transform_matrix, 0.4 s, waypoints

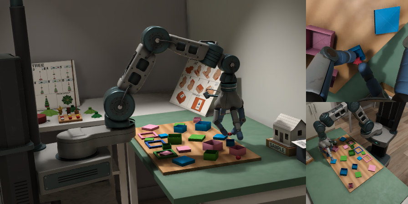R 616 -158 68, 0 1 -100, 95 -32 0, 14, tips 0 -16 157, 121 0 141, 0 17 157, -121 0 141. Base. Camera -341 -1416 535, 44 87 -21, 89 -46 -6
matrix: 0.324 0.946 -0.002 0.616 0.946 -0.324 0.007 -0.158 0.006 -0.004 -1.000 0.068; gripper: 0.014; thumb: 0.000 -0.016 0.157; index: 0.121 0.000 0.141; middle: 0.000 0.017 0.157; ring: -0.121 0.000 0.141
base: 0.000 0.000 0.000

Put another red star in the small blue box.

matrix: 0.333 0.943 -0.002 0.615 0.943 -0.333 0.005 -0.161 0.005 -0.004 -1.000 0.067; gripper: 0.012; thumb: 0.000 -0.015 0.157; middle: 0.000 0.015 0.156
